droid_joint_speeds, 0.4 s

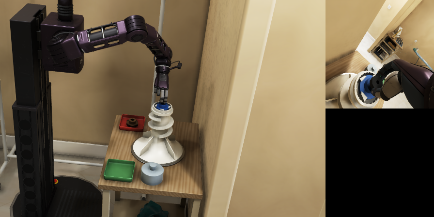R joints 115 -3 -141 85 -69 80 -25, 501 -62 284, -1 0 -100, 5 -100 0, 25, tips 12 20 104, 19 59 105, 5 57 105, -9 36 47, -18 35 42. Torso joints 726. Base. Camera 472 -1764 1208, 2 87 -50, 99 4 10

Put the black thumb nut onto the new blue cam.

[0.08, 0.53, 0.21, 0.95, -1.50, -0.45, -0.72, 0.49, -0.002, -0.045, 0.005, 0.000, 0.031, 0.003, 0.000, 0.034, 0.003, 0.000, -0.001, 0.005, -0.001, -0.002, 0.008, 0.002, 0.000, 0.000, 0.000]
